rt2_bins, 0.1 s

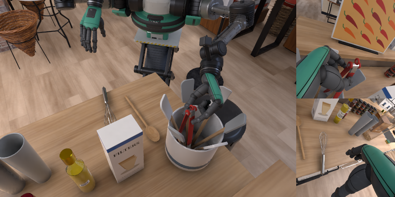R 449 -174 262, 0 0 -100, 100 0 0, 96, tips 15 -12 123, 21 106 124, 4 106 125, -13 107 122, -28 104 102. L 771 249 292, 66 -55 -52, -65 -76 -2, 10, tips 15 -28 124, 15 -63 126, 7 -45 64, -10 -42 57, -22 -41 52. Camera 1118 206 749, -63 -15 -76, -24 97 0

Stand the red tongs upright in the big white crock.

0 128 128 128 128 128 128 0 128 128 128 128 128 128 128 128 128 128 128 128 128 128 128 128 128 120 128 128 127 255 128 128 128 128 128 128 128 128 128 128 128 128 128 128 128
